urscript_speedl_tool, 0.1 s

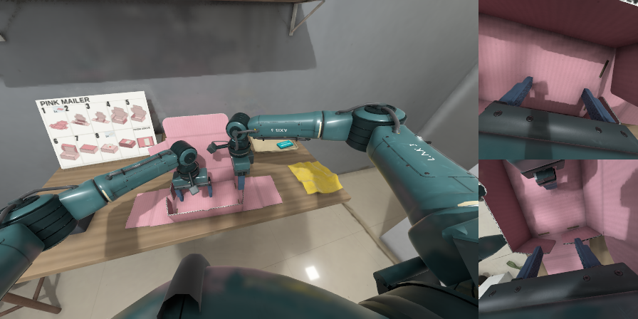R -1 429 386, 0 100 -3, -18 3 98, 62. L -164 502 368, 0 100 1, -98 0 -18, 96. Base. Head -14 41. Camera 517, 0 66 75, 100 0 0

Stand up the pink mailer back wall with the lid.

speedl(in_tool([-0.004, 0.002, 0.009, 0.00, -0.04, 0.01]), a=5) # right
rq_move(108) # right
speedl(in_tool([0.000, 0.000, 0.000, 0.00, 0.00, 0.00]), a=5) # left
rq_move(32) # left
set_base([0.000, 0.000, 0.00])
set_head([0.00, 0.00])
